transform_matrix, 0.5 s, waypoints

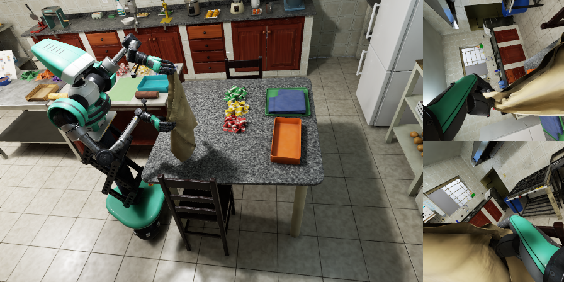R 544 -61 1134, 93 26 -24, 28 -96 5, 0, tips 17 49 120, 19 62 126, 3 57 124, -13 54 122, -27 56 109. L 566 46 1402, 70 49 -53, -60 80 -5, 0, tips 10 -53 118, 20 -54 125, 2 -63 128, -13 -50 122, -28 -52 109. Base. Camera 1069 -1245 2109, -19 71 -68, 98 14 -13
right matrix: 0.214 0.284 0.935 0.544 0.113 -0.958 0.265 -0.061 0.970 0.049 -0.237 1.134; gripper: 0.000; thumb: 0.017 0.049 0.120; index: 0.019 0.062 0.126; middle: 0.003 0.057 0.124; ring: -0.013 0.054 0.122; little: -0.027 0.056 0.109
left matrix: -0.394 -0.600 0.696 0.566 -0.352 0.798 0.489 0.046 -0.849 -0.052 -0.526 1.402; gripper: 0.000; thumb: 0.010 -0.053 0.118; index: 0.020 -0.054 0.125; middle: 0.002 -0.063 0.128; ring: -0.013 -0.050 0.122; little: -0.028 -0.052 0.109
base: 0.000 0.000 0.000

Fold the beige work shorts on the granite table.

right matrix: 0.137 0.214 0.967 0.544 0.024 -0.977 0.213 -0.045 0.990 -0.006 -0.139 1.123; thumb: 0.017 0.048 0.120; index: 0.020 0.052 0.123; middle: 0.004 0.057 0.124; ring: -0.013 0.059 0.122; little: -0.027 0.061 0.109
left matrix: -0.379 -0.566 0.733 0.569 -0.265 0.825 0.500 0.031 -0.887 -0.005 -0.462 1.412; thumb: 0.019 -0.073 0.106; index: 0.020 -0.034 0.115; middle: 0.004 -0.045 0.119; little: -0.028 -0.053 0.109
